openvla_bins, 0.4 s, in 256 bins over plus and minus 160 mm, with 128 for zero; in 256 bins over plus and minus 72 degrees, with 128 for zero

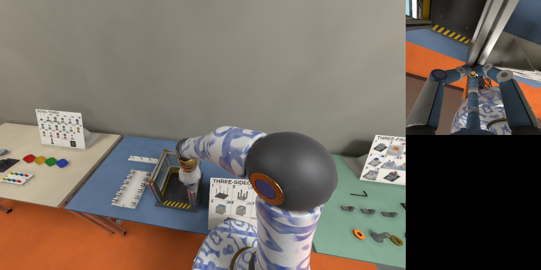R -54 235 625, 0 75 67, 96 18 -20, 9, tips 0 -14 146, 10 5 146, -11 6 146. Base. Camera 852, 0 -74 -67

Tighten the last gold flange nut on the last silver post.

128 128 128 128 138 137 28 128 124 129 132 130 129 124 130 129 128 128 128
